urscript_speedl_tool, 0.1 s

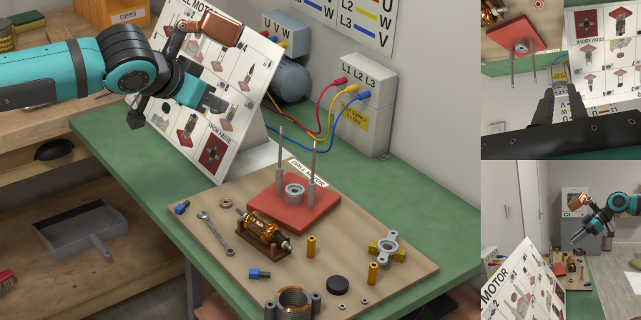R -45 619 1084, 57 63 53, -69 1 73, 23. Camera 853, 0 56 83, 100 0 0

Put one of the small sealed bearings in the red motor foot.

speedl(in_tool([-0.105, -0.151, 0.076, -0.17, -0.02, -0.09]), a=5)
rq_move(255)
